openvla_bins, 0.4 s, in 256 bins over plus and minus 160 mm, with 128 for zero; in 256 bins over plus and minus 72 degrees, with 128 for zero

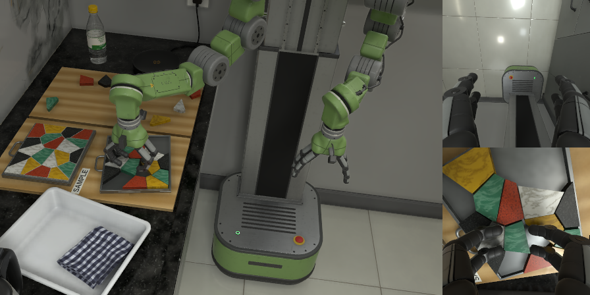R -252 48 1355, -7 75 66, 95 24 -18, 38, tips 19 -28 130, 18 26 130, -18 30 130, -18 -30 131. L 288 72 1390, -7 75 66, -99 -12 3, 126, tips 18 74 147, 18 -74 147, -18 -74 147, -18 74 147. Base. Camera 978, 7 -75 -66

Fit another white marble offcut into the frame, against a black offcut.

128 126 128 128 128 128 84 128 127 128 128 128 128 128 128 128 128 128 128 128 128 128 128 128 128 255 128 128 128 128 128 128 128 128 128 128 128 128 128 128 128
